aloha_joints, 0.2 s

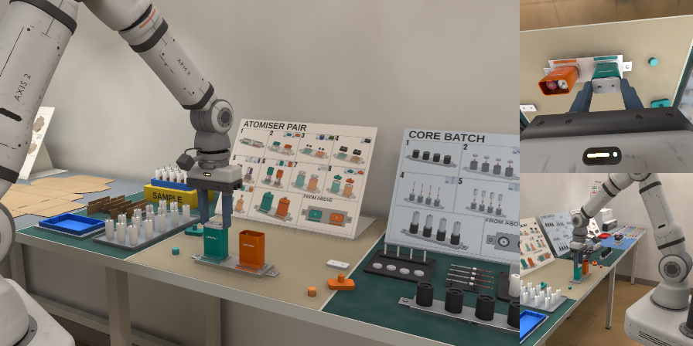R joints -6 22 113 0 43 -12, 536 48 895, 3 1 -100, -30 95 0, 45. Torso joints 429. Base. Camera -61 -696 1208, 68 70 -21, 72 -70 0
[-0.099, 0.386, 1.978, 0.004, 0.751, -0.211, 0.41, 0.429, 0.000, 0.000, 0.000]

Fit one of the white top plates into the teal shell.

[-0.100, 0.387, 1.981, 0.004, 0.748, -0.210, 0.39, 0.429, 0.000, 0.000, 0.000]
